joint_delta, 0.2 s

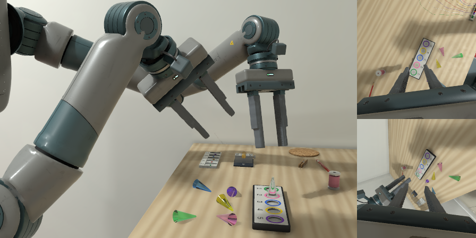R joints 45 1 -26 111 -137 98 112, 654 82 210, 38 64 -67, -70 -27 -66, 55. L joints 63 27 -39 80 -119 104 -18, 758 222 139, 15 -22 -96, -80 -60 2, 50. Torso joints 689. Camera 791 -621 336, -28 94 -17, 96 29 -1

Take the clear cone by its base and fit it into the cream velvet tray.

done
